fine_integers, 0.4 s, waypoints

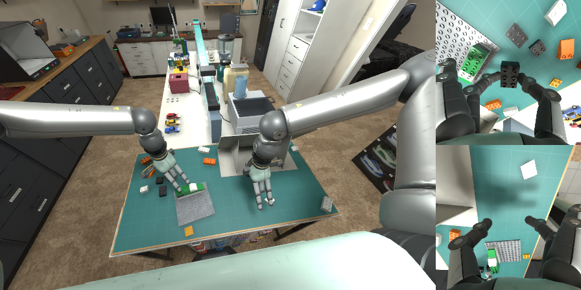R 381 -197 136, 0 -1 -100, -99 -15 0, 59, tips 0 -39 145, 23 101 131, 0 38 146, -23 102 129. L 484 151 115, 0 0 -100, 74 68 0, 24, tips 0 24 144, 23 -91 139, 0 -19 146, -23 -93 137. Base. Camera 132 -12 695, 64 -10 -76, -15 -99 0
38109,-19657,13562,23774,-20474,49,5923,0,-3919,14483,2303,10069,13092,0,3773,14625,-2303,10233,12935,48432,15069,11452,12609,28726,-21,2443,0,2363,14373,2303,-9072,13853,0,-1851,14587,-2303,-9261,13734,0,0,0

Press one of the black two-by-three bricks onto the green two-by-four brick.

38150,-19659,13530,23777,-20476,38,5965,0,-4026,14474,2303,10364,12798,0,3758,14625,-2303,10225,12944,43361,11805,11380,19031,25030,-40,973,0,-568,12972,2303,-8189,14344,0,2397,11840,-2303,-8068,14406,-13,8,1
